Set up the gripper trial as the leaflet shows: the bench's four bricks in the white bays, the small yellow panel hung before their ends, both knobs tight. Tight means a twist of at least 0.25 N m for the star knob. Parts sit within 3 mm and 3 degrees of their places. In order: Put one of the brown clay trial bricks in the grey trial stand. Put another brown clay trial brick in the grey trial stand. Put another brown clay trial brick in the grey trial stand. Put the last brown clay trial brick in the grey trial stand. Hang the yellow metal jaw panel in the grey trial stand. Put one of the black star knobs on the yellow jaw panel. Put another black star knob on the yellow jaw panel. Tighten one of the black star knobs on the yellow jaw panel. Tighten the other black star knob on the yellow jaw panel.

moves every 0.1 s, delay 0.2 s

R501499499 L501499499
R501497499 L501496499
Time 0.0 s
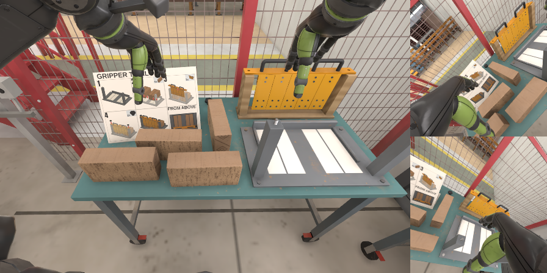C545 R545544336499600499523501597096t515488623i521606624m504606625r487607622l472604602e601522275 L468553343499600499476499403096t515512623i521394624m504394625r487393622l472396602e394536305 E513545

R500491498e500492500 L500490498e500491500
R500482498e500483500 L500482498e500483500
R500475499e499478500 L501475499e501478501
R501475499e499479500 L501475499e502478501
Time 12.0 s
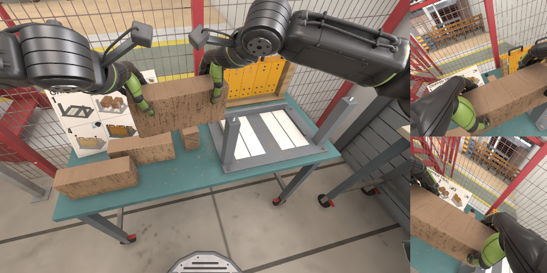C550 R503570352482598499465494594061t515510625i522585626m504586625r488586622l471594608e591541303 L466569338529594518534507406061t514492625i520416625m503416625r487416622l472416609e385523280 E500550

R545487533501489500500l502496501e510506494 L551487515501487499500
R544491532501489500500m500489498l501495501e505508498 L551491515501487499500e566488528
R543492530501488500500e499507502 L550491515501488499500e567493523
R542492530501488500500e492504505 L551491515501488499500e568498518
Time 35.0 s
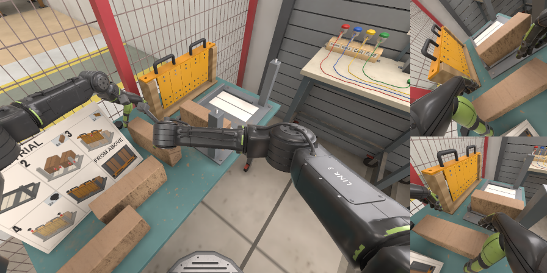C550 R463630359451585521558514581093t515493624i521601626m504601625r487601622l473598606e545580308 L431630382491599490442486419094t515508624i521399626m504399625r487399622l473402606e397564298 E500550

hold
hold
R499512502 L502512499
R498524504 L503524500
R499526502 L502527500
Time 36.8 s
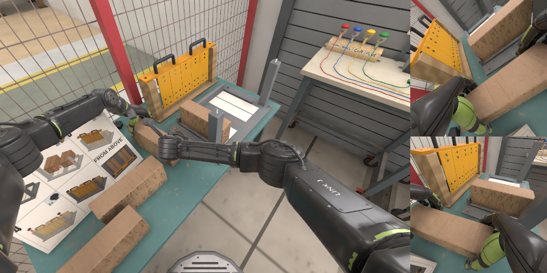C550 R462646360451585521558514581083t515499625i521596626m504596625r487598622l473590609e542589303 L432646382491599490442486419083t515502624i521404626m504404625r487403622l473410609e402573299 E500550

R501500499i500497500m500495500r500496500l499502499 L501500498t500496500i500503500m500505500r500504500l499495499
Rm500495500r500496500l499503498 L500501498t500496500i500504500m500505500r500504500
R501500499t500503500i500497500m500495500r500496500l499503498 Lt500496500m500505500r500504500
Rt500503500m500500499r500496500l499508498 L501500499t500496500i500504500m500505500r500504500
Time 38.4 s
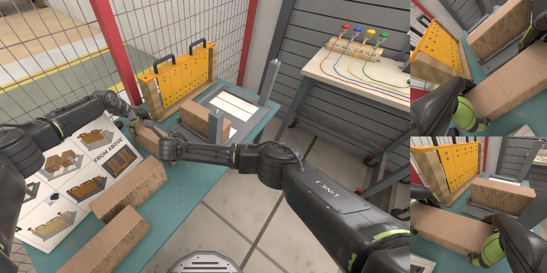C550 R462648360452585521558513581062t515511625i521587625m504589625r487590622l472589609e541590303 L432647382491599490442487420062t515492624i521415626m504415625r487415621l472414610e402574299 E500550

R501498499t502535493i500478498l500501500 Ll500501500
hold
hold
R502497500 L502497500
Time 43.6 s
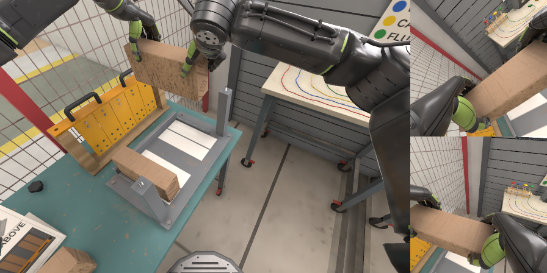C550 R490565365453586521550506586061t514510624i521586626m504588625r487589622l472587610e570539306 L457565385495600496449494414061t516491624i521415626m504415626r487415622l472414610e406534299 E500550

B520489493
B514492495
hold
hold
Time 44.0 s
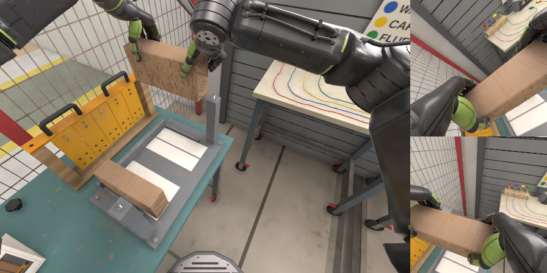C551 R490565365453586521550506586061t514510624i521586626m504588625r487589622l472587610e570539307 L457565384495600496449494414061t516491624i521415626m504415626r487415622l472414610e406533300 E500550

hold
hold
hold
hold
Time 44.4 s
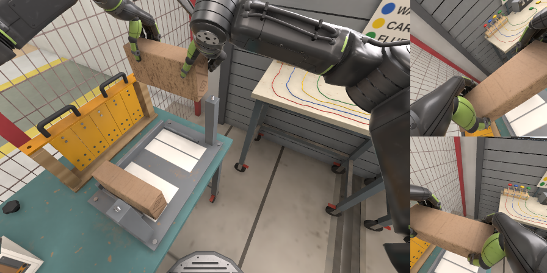C550 R490564365453586521550506587061t514510624i521586626m504588626r487589622l472587610e572539309 L457565385495600496449494414061t516491624i521415626m504415626r487415622l472414610e408533302 E500550

Rt508536492i499478497m500486497
hold
hold
hold
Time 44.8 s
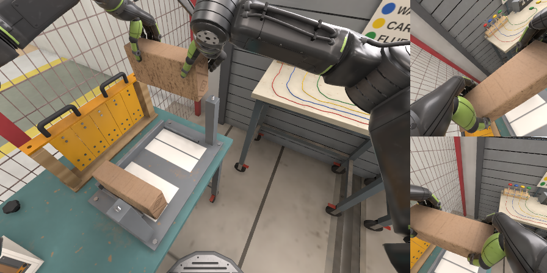C550 R490565366453586521550506586061t514510624i520586626m504588625r487589622l472587610e571540308 L457565385495600496449494414061t516491624i521415626m504415626r487415622l472414610e408534302 E500550

R502506494500500500500 L501504495500500500500
R502521494500500501500 L502519494500500501500
R503537494 L502534494
R503542494500501502500e503525501 L503538495501500501500
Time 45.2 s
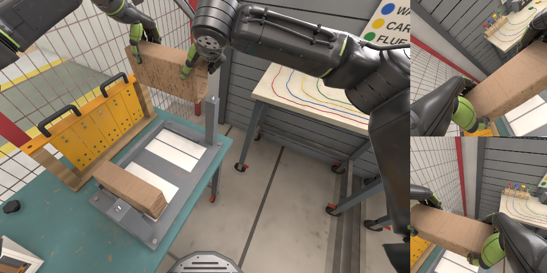C550 R490568365453586520549506587061t516510624i520586625m503587625r487588622l472587610e572541309 L457569385495600495449493414061t515491624i521415626m504415626r487415622l472414610e408535303 E500550

R502545493e502527500 L502542494500501502500e499512502
R502544492e502529499 L502541493e498521501
R502542492501501501500e500526499 L502538493e498526502
R502540493e499523498 L501538495e500523501
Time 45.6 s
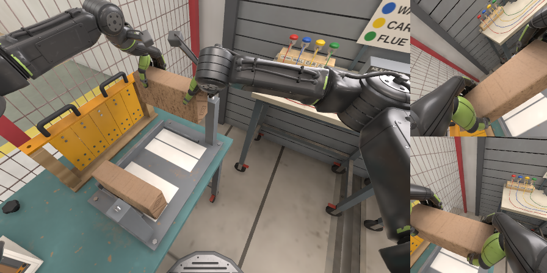C550 R490589363452585520549508587061t516510624i519586625m503587625r487588622l472587610e574551309 L457589383493600494448491415061t516491624i521415626m504415626r487415622l472414610e404542301 E500550

R502541494t505536493i501478498r500495499e497524498 L501538496502500500500e503520502
R502539496502501500500e496523497 L501536497e502519502
R502537497e495523497 L501534498503499500500e505520502
R502535497502500500500e494522496 L502533499e506520502
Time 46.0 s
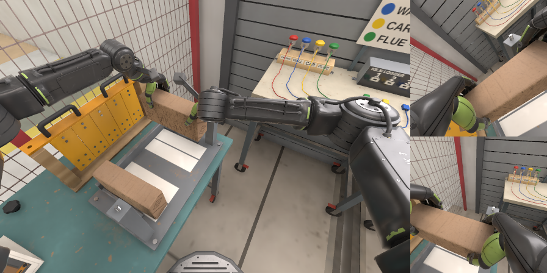C550 R490610362452585521550507586061t516510624i520586626m503587625r487588622l472587610e574563308 L457610382493600496448493415061t516491624i522415626m504415626r487415622l472414610e402553301 E500550

R502536497503500499500e493522496 L502534499503500499500e508520502
R502535496e491521496 L501533498e508520502
R502529496502500499500t504536492r501494500e491518496 L501527498502499500500e508517503
R502521497e493513497 L501518498502499500500e508513503
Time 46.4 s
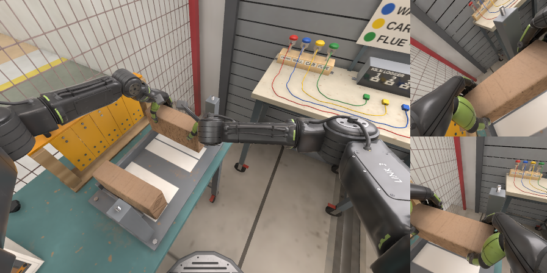C550 R490629363453585524551504586061t516511625i520587626m503587625r487588621l472587610e573574306 L457629382495600498448496415061t515491624i522415626m504415626r487415622l472414610e403562301 E500550

R502507497t502537491i501479497m501487498e495506499 L501504499e507506503
R502497496e497501500 L501494498502499500500e504501504
Re498499501 Le504499503
hold
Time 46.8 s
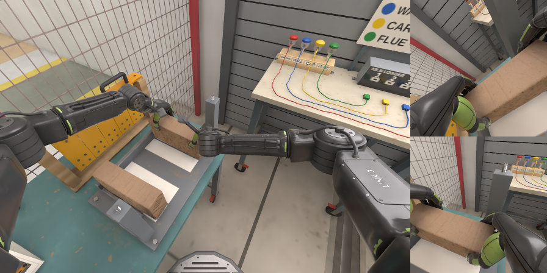C550 R490639363453585525551503586061t516511625i520587625m503588625r487588622l472587610e570580304 L457639382495600500448497415061t516492624i522415626m504415626r487415622l472414610e405568300 E500550

hold
L501491499
R502493498
R502494500501499500500 L500493501
R501496502 L499494503
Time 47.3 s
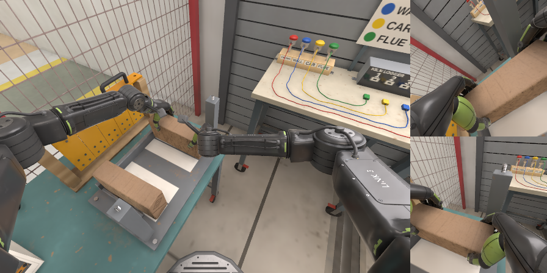C550 R490639363453585525551503586061t516511625i520587625m503588625r487588622l472587610e570580304 L457639382495600500448497415061t516492624i522416626m504415626r487415622l472414610e404568300 E500550

R500498504501499499500 L499496505500498499500
R500499505e491499503 L498498506
R501499503e493500502 L499498504501499499500
R501499500e494501501 L500497501
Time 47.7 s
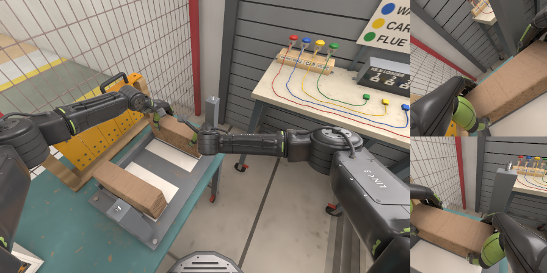C550 R489641365454585525550502586061t516511625i520587625m503588625r487588622l472587610e569581304 L456641385496600499449498414061t516492624i522416626m504415626r487415622l472414610e406569301 E500550

R502499499e495501501 L501497500
R502500499e495502501 L501498500
R502500499e497503500 L501498499
R502499499500499500500e498502500 L500498499
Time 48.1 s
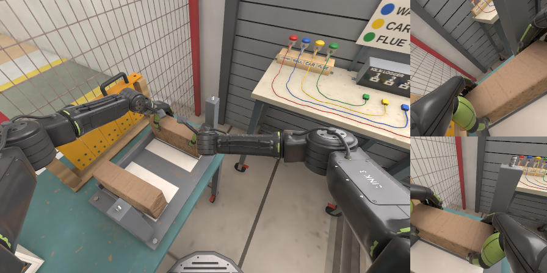C550 R489643367454585525550502586061t516511625i520587625m503588626r487588622l472587610e567581305 L456643386497600500449499414061t516492624i522416626m504415626r487415622l472414610e408571302 E500550

Re497500501 L499498499
hold
hold
R500503500t501518498i500489500m500493499r500497500 L499505499t501480498i499510499m500506499r500502500
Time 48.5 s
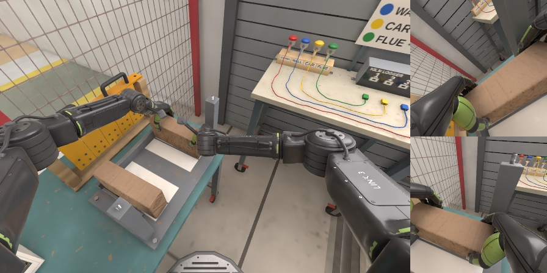C550 R489644368454585525550502586061t516511625i520587625m503588626r487588622l472587610e566582306 L456644387497600500448499414061t516492624i522416626m504415626r487415622l472414610e408572303 E500550

Rt500499500i500499500m500499500r500499500l500501500 Lt500499500i500499500m500500501r500500501
R500503499t500498500i500502500m500502500r500502500l500502499 Lt500502500i500497500m500497500r500497500l500498500
R500504499t500496500i500504500m500504500r500504500l500504499 L499506498t500503500i500496500m500496500r500496500
Rt500488499i501507500m501508499r501507500l500507497 L499507497t500508500i500492500m500492499r500492499l500495499
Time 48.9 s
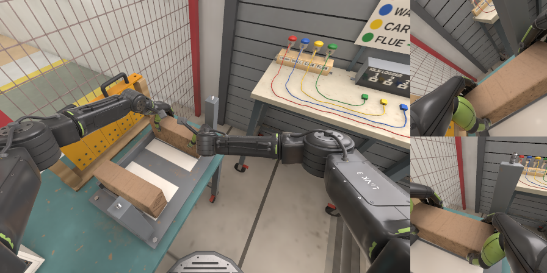C550 R488644369454585526550501586064t516510625i520589625m503589626r487589622l472588610e566583306 L456644388497600501449499414064t516494624i522415626m504414626r487414622l472414610e409573304 E500550

Rt500491499i501506500m502508498r501508500l500504499 Lt500505500i499492500r500493499l500494498
R502501499t499495500i501504500m502507498r501503500l500501500 L499502496t499502500i499498500m500498500r500498500l500494497
R503498500t499500500i501501500m503506498r500497500 L500499496m500501500r500501500l500495498
R503495500t499501500i501499500m503506498r500494500e502493503 L500495497t499498500l499496498
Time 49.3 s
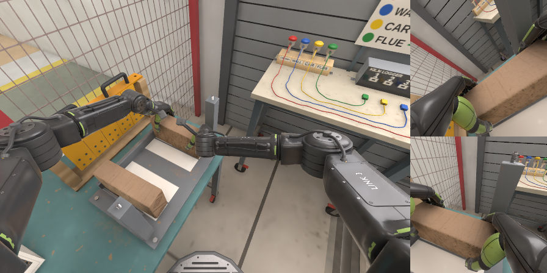C550 R488645368454585526551501586080t516501624i521597625m502594626r487597622l472594607e565583306 L456645388497600501449500414078t516500624i522406626m504407626r487406621l473406607e410573304 E500550

R503492500i500498500m503507498 L500491497l499497499
R504490500t500501500l500501500 L501488498t500499500l499501500
R505489500r500497500 L502488498l500503501e500492503
R505489500 L502488498
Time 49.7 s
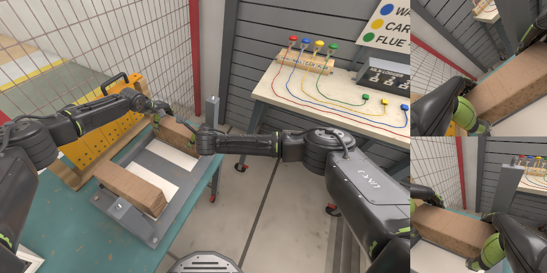C550 R488642368453585525550502586079t515502624i521597625m504595625r487594622l472593608e566581306 L456642387497600500449499414075t515498624i521408626m504408626r487408622l472403606e408571303 E500550

R505490501m502507498r500496500 L501489498l500502501
R505490501 L501489499
R505489501r501495500 L501489499
R505488501 L502489498
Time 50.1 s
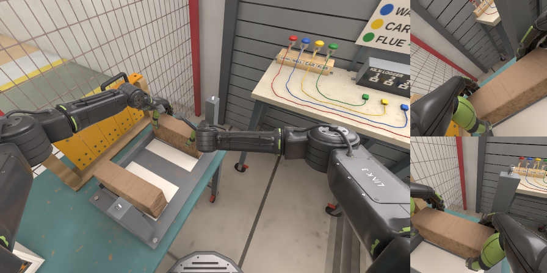C550 R488639368453585525550502587079t515502624i521596625m504596625r487594622l472593608e567580307 L456638387497600501449499414075t515498624i521408626m504408626r487408622l473406607e407569304 E500550

R505488501m501507498r501494500 L502488498
R505489501m501508498r501494500 L501488499
R506489501i500498500l500502499 L501488499
R506487501i500495500m500508498r501493500e503490503 L501485498
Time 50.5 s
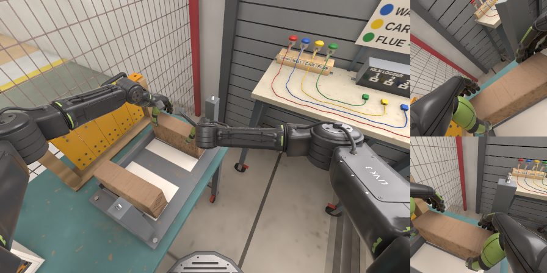C550 R488634368453585525550502587079t515502624i521596625m505596625r487594621l472593608e568578307 L456634387497600501449499414075t515498624i521409626m504408626r487408622l472407608e406567304 E500550

R505483501e502487504 L501478498
R504475499l500502499e503485504 L498467493
R503468495m501508498r500502500l500502499e503483504 L495459487
R499461489r500504500e503481504 L492455482499499499500
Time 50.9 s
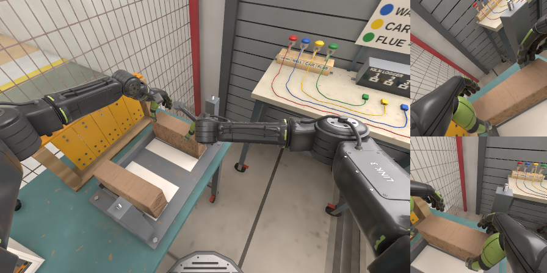C550 R488628368453585525550502587078t515502624i521592625m504597625r488588621l473592608e569575308 L456626387497600500449499414075t515498624i521409626m504408626r487408622l472407608e405564304 E500550

R495458483499499498500m500503499l499502499e500478505 L491455476499498497500
R494458477499496496500m499494501e498475505 L490458469498494495500
R494459474498493494500m499488502l499503499e499474504 L488463464497491493500
R495460473497491491500r499501500e496470504 L488465461496490491500
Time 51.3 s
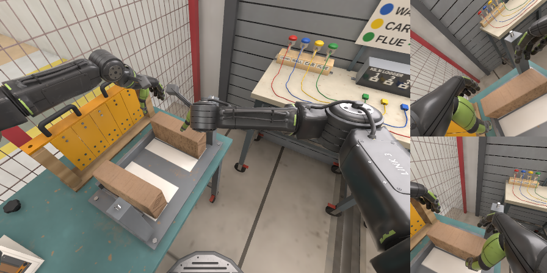C550 R485609361455586524548500588080t515502624i521592625m505602624r488591621l473590609e569563310 L451606376501600499453500412075t515498624i521409626m504408626r487408622l472407608e392553295 E500550

R496463471496489489500m500494501 L488468460496489490500
R496462470496487489500 L489467461496489490500e475489468
R496463471496487489500m500499500 L489468462496489490500
R497469476496489490500 L491473467496490491500
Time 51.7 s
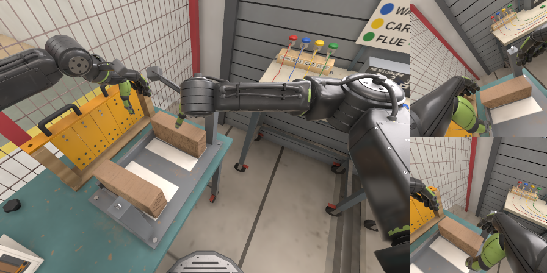C550 R483593350464592515536499593075t515502624i521592625m504592625r487592621l473592608e569553312 L446592362513599496466501406075t515498624i521409626m504408626r487408622l472407608e382550286 E500550

R498477481497492492500 L493479474497493493500
R499486489 L497488486498496496500
hold
R502499500500499500500 L502499499
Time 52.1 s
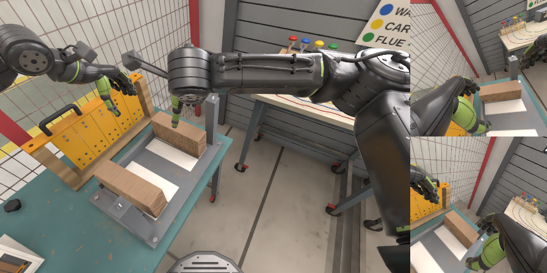C550 R482582341474596506521499598074t515502624i521592625m504592625r487592621l473592608e566543312 L443582350525597495479500402075t515498624i521409626m504408626r487408622l472407608e374547274 E500550

hold
R501499499500500500500
R501499498
hold
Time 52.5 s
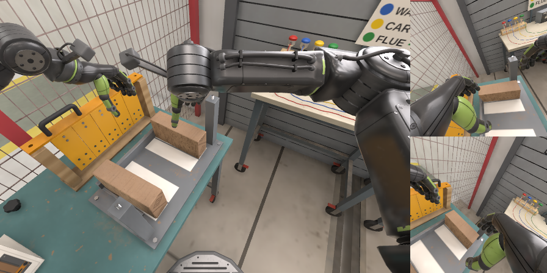C550 R482581341475597506520499598074t515502624i521592625m504592625r487592621l473592608e566542312 L443582349525597494479499402075t515498624i521409626m504408626r487408622l472407608e373547272 E500550

hold
B498500503
B494501511
B487502523
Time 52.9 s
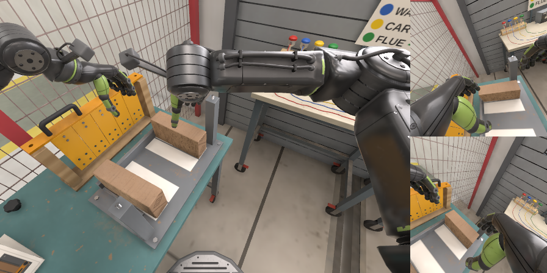C550 R482581341475597506521499598074t515502624i521592625m504592625r487592621l473592608e566542312 L443582349525597494479500402075t515498624i521409626m504408626r487408622l472407608e373547273 E500550

B479502535
B473503546
B468503556
L501498499 B463503564
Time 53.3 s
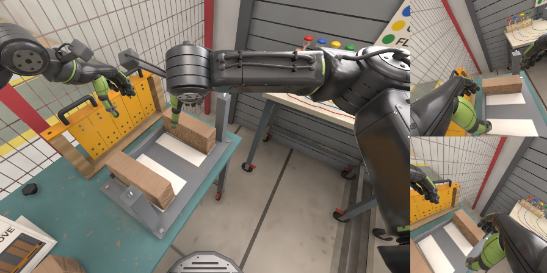C550 R482582340475597506521500598074t515502624i521592625m504592625r487592621l473592608e567542311 L442582348525597494479499402075t515498624i521409626m504408626r487408622l472407608e374547274 E500550

B459503570
B457504574
B456504577
B456503576
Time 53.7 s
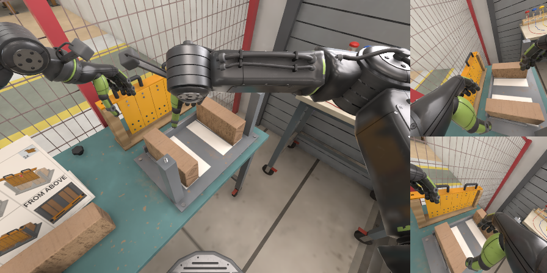C550 R482581340475597506521500598074t515502624i521592625m504592625r487592621l473592608e569542312 L443582349525597494479499402075t515498624i521409626m504408626r487408622l472407608e375547278 E500550

B457503574
R502499499 B460503570
B462503565
B467503557
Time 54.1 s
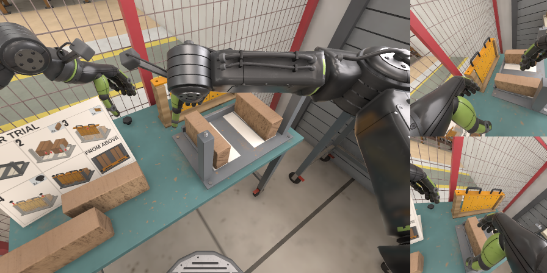C550 R483581341475597506521499598074t515502624i521592625m504592625r487592621l473592608e570542313 L443582350526597494479500402075t515498624i521409626m504408626r487408622l472407608e376547279 E500550

B473503547
B479502536
B485502525
B493501513
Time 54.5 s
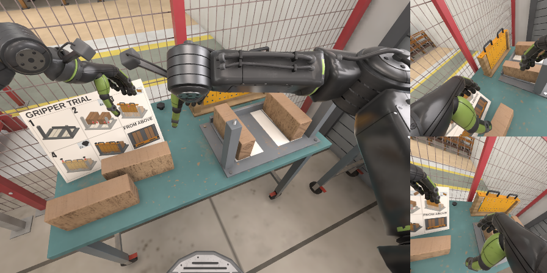C550 R482581341475597506521499598074t515502624i521592625m504592625r487592621l473592608e568542313 L443582350526597494479500402075t515498624i521409626m504408626r487408622l472407608e375547277 E500550

hold
hold
hold
hold
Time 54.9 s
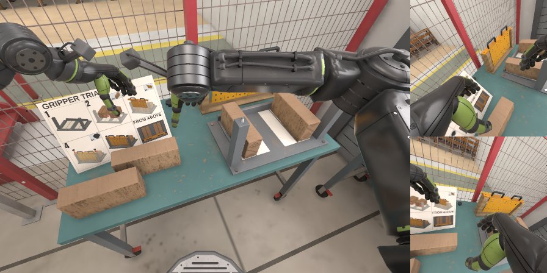C550 R482582341475597506521499598074t515502624i521592625m504592625r487592621l473592608e566542313 L443582350525597494479500402075t515498624i521409626m504408626r487408622l472407608e374547273 E500550

hold
hold
hold
hold
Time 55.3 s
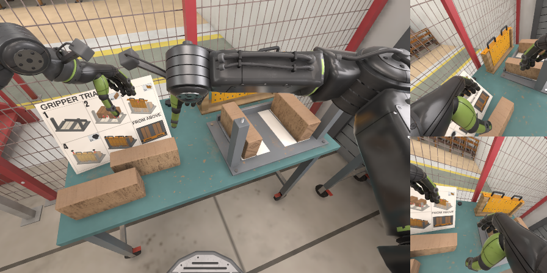C550 R482581340475597506521499598074t515502624i521592625m504592625r487592621l473592608e566542312 L442582349525597494479500402075t515498624i521409626m504408626r487408622l472407608e373547272 E500550

hold
R500499500500499500500 L500499499500499500500t500502500i500498500m500499500r500498500l500498499
R496499502501496500500t500491500i500509500m500509500r500509500l500507497 L494498496501496500500t500509500i500491500m500491500r500491500l500492497
R491499506501492500500 L487498494501492500500
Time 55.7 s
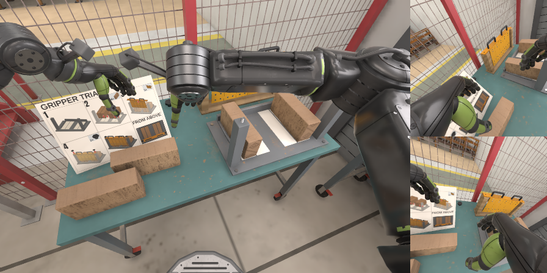C550 R482582341475597506521500598074t515502624i521592625m504592625r487592621l473592608e566542312 L443582350525597494479499402075t515498624i521409626m504408626r487408622l472407608e373547272 E500550

R485499510502488500500t500493500i500506500l499507497 L482498492502488500500l500496498
R481498514502485500500i500502500 L478499490502485500500l500499500
R480499515502484500500l500502499 L478499489502484500500
R480500516503484501500 L478500490502483501500
